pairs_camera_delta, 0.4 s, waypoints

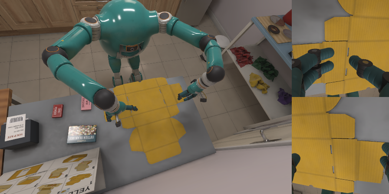R -120 85 692, 10 33 94, -95 32 -1, 126, tips 0 -72 146, 12 71 147, -12 71 147. L 210 5 777, -39 45 80, -87 11 -48, 22, tips 0 22 144, 12 -17 145, -12 -17 145. Base. Camera 798, 15 -40 -90

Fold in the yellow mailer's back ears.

R: position x=-1 y=+13 z=+17 rotation rx=+0.3 ry=+0.6 rz=+0.0 grip=-33 thumb thumb_x=+0 thumb_y=+15 thumb_z=+0 index index_x=+0 index_y=-20 index_z=+0 middle middle_x=+0 middle_y=-20 middle_z=+0 | L: position x=-1 y=+13 z=+18 rotation rx=+0.2 ry=+0.1 rz=+0.0 grip=+8 thumb thumb_x=+0 thumb_y=+2 thumb_z=+1 index index_x=+0 index_y=-6 index_z=+1 middle middle_x=+0 middle_y=-6 middle_z=+1 | base forward=+0 left=+0 turn_left=+0.0
